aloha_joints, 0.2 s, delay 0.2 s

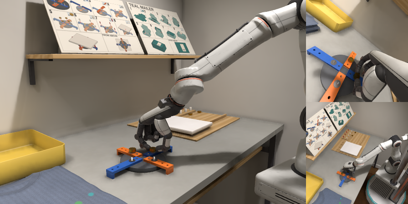R joints -56 9 117 -57 40 68, 436 422 25, 0 -1 -100, 97 22 -1, 6, tips 18 46 155, 31 85 157, 9 62 104, -14 59 94, -30 57 84. Torso joints 368. Base. Camera -263 913 358, 81 -56 -18, -57 -82 0
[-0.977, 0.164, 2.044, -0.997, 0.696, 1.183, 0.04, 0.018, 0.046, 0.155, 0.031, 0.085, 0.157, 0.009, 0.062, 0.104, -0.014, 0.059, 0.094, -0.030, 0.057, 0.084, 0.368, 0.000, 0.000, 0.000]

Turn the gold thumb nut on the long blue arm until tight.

[-0.977, 0.164, 2.044, -0.998, 0.696, 1.185, 0.07, 0.024, 0.043, 0.155, 0.025, 0.088, 0.157, 0.009, 0.062, 0.103, -0.014, 0.059, 0.093, -0.030, 0.057, 0.084, 0.368, 0.000, 0.000, 0.000]
